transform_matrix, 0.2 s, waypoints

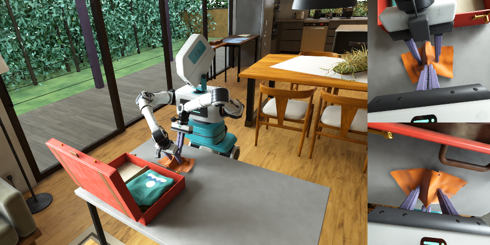R 380 13 809, -47 -2 -88, 3 -100 0, 58. L 343 13 852, 37 1 -93, 3 -100 0, 4. Base. Camera 1317 820 1672, -71 -55 -45, -58 81 -7
right matrix: 0.882 0.033 -0.470 0.380 0.027 -0.999 -0.019 0.013 -0.470 0.004 -0.883 0.809; gripper: 0.058
left matrix: 0.927 0.030 0.374 0.343 0.027 -1.000 0.013 0.013 0.374 -0.002 -0.927 0.852; gripper: 0.004
base: 0.000 0.000 0.000

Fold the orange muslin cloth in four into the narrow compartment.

right matrix: 0.885 0.033 -0.465 0.378 0.028 -0.999 -0.018 0.013 -0.465 0.003 -0.885 0.807
left matrix: 0.930 0.031 0.365 0.343 0.028 -1.000 0.013 0.013 0.365 -0.002 -0.931 0.853
